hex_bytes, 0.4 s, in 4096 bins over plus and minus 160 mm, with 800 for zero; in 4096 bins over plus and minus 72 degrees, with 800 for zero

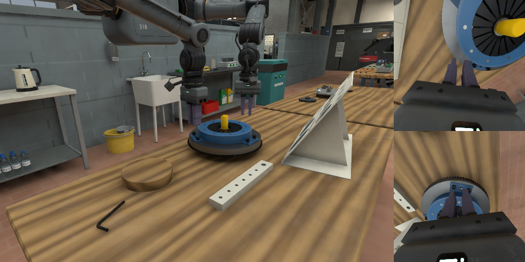R -13 237 777, 1 100 0, -63 0 78, 17. L 192 236 890, 0 100 0, -98 0 21, 17. Base. Camera 1218, -1 33 94, 100 2 0

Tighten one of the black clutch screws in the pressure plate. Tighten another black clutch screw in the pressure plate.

7B987F7BA7FC7FC318D25A246C17B97FC8002E8D2E800800800
